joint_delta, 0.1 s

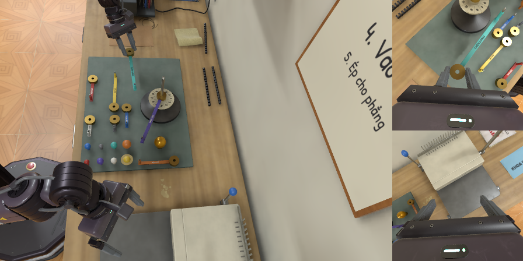R joints 20 6 -21 100 -4 -91 30, 596 -125 281, 48 -5 -88, -10 -99 1, 110. L joints 37 91 -94 79 -7 27 -120, 349 568 107, 42 -26 -87, -53 -85 -1, 37. Torso joints 901. Base. Camera 672 -252 984, 3 52 -85, 96 22 16

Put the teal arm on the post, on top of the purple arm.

R501500499499500500500500 L534549548593428442537487 B500500500
